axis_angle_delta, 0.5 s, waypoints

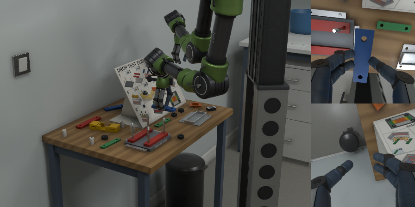R 158 -674 211, 0 0 -100, 69 72 0, 37, tips 0 -28 145, 12 27 147, -12 27 147. L 271 -186 130, 0 1 -100, -56 -83 -1, 23, tips 0 18 144, 12 -22 146, -12 -22 146. Base. Camera 363 1795 848, -3 -94 -34, -100 3 0

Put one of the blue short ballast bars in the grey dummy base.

right position: 0.0 0.0 0.1; gripper: 3.7; thumb: 0.0 0.0 0.0; index: 0.0 0.0 0.0; middle: 0.0 0.0 0.0
left position: 3.5 4.3 -0.4; rotation: 0.99 0.11 -0.01 1.1; gripper: 0.9; thumb: 0.0 -2.9 -1.5; index: 0.0 2.5 -1.0; middle: 0.0 2.5 -1.0
base: 0.0 0.0 0.0
